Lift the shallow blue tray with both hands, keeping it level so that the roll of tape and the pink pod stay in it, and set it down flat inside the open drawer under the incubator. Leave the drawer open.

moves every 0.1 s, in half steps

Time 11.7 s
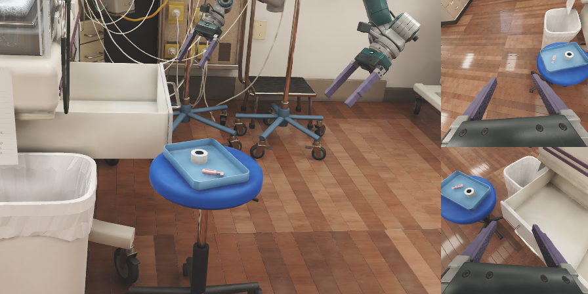C525 R486651720457574448422499563080e479565769 L579625587436570467464511593080e622603658

hold
hold
Re491502491
Re487506485
hold
Re487504485
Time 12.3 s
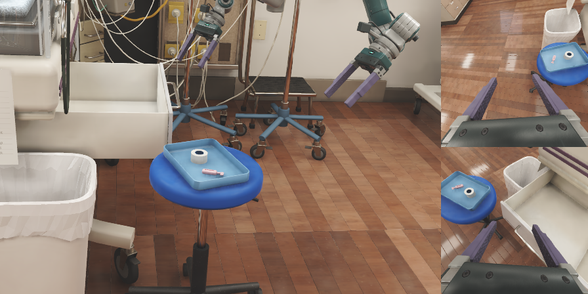C525 R486651720457574448422499563080e478566767 L579625587436570467464511593080e622603658

hold
Re486506482
hold
Re485506480
hold
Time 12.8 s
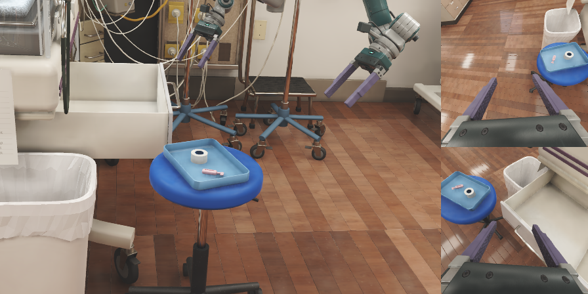C525 R486651720457574448422499563080e475567764 L579625587436570467464511593080e622603658

Re489506482
hold
Re489508482
Re488508479
Re487508476
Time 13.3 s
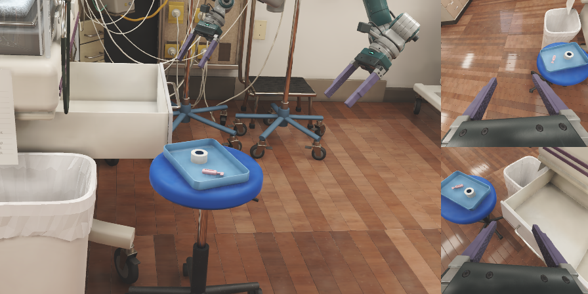C525 R486651720457574448422499563080e472569760 L579625587436570467464510593080e622603658

Re490508480
R499502493500502500460 L496500503496504498460
R490500473501506498460 L487496505488514497460
R483498446504510497460 L473492512477530493460
R474496413505516494500 L457486517463550489500
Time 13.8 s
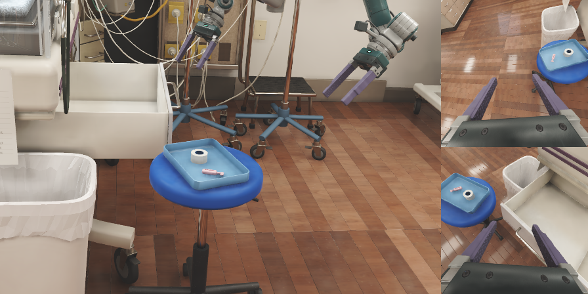C525 R484651716456575450424499565076e470570756 L576624588435569468472518594076e623603658

R470492389506520492460e480514449 L445482523451564486460
R472486379504524491465 L437480526442572486465
R474478380506524492500 L433480531438576487500
R480472387506522492500 L432480532435578487500
R485464394506520492500 L432478532434578489500
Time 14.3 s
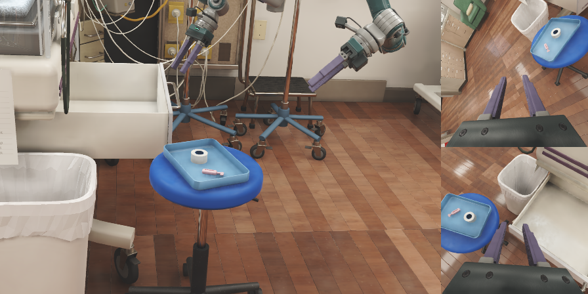C525 R478647688453580462438501578032e466575740 L562620594426564477529560575032e625601656

R494458404506518492500 L430478531434576491500
R501450412505518494500 L432478532431574492500
R507442419504516495500 L432478532430574494500
R512436426504514495500 L432478532430574494500
R519428436503512495500 L432478532431574497500
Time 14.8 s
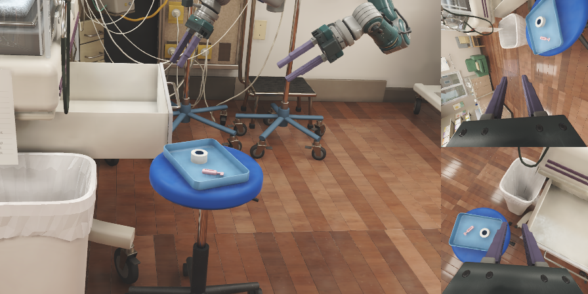C525 R478634666453584472449500586032e465576720 L545615602420560491560580501032e624599649

R524422445502510496500e508480422 L433480531430570498500
R530418454502508496500e507462419 L437480530433568502500
R530422463e506444421 L443482528439560503500
R527436475501504498500e504444440 L455486521453548502500
R519456487e506456459 L469492514467532500500
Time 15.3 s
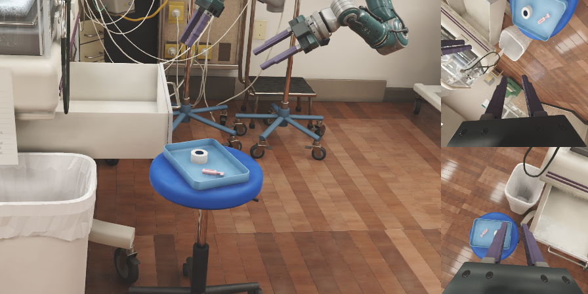C525 R485616656453585476454500589032e466566702 L530610609419558503542562434032e619597639

R509478495 L486496507484516501500
R503494499
hold
hold
hold
R500504500 L500502500
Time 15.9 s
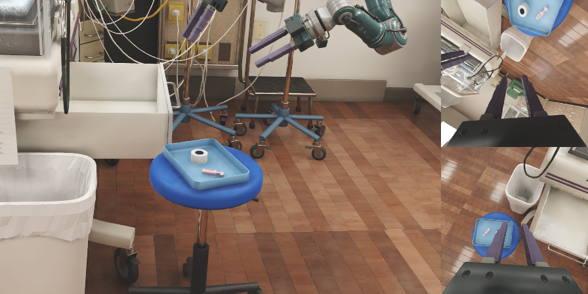C525 R486613655454585476455500589032e467564699 L529610610419558504537557427032e618597638

R500510500e501510498 L500510500e495514502
R500520500e501520498 L500520500e496524500
R500528500e501530498 L500530500e498534499
R500536500e501538498 L502538501e501538498
R500546500e501546498 L502546501e500546500
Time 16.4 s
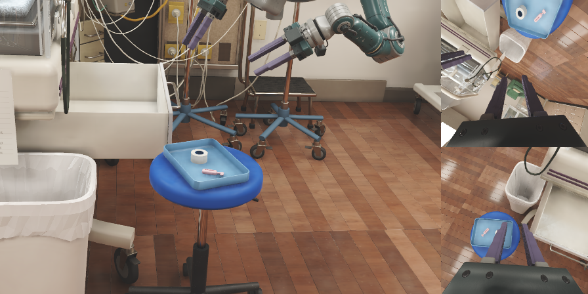C525 R486620655453585476455500589032e467569699 L529617610419558504537557427032e618603638

R500554500e500552500 L500554500e499550502
R500562500e502556501 L500560500e500550504
R500556500e502552501 L500558500e501548503
R500552500e500550500 L500552500e499548502
R500548500e501548498 L500548500e498548499
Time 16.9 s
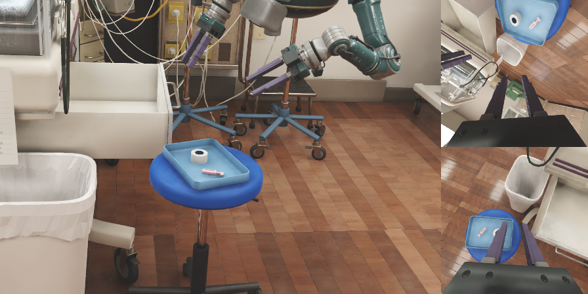C525 R486633655454585476455500589032e467582699 L529630610419558504537558427032e618615639

R500548500e501548498 L500546500e498548499
R500548500e501548498 L500548500e501546498
R500546500e501546498 L500546500e499546497
R500546500e500548500 L500546500e498548499
R500548500e500548500 L500548500e498548499
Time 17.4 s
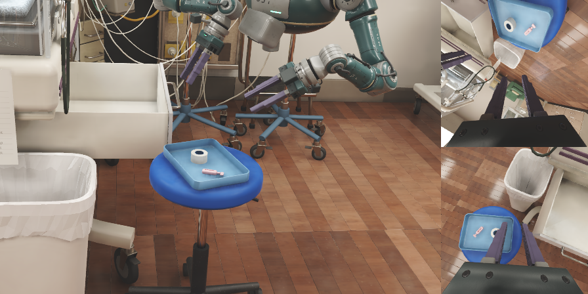C525 R486645655454585476455500589032e467593699 L529641610419558504537557427032e618627639

R500548500e500548500 L500548500e498548499
R500548500e500548500 L500548500e500546500
R500546500e501546498 L500546500e498546499
R500548500e500546500 L500548500e500546500
R500544500e501546498 L500544500e499546497
